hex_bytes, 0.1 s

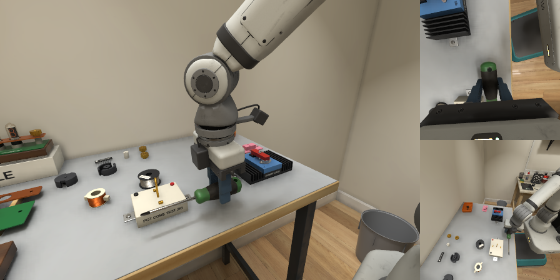R 11 237 342, 3 99 14, 44 11 -89, 33. Base. Camera 1107, -1 35 94, 100 3 0

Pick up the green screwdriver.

8A774F7A98C67B27F0FF3800800800
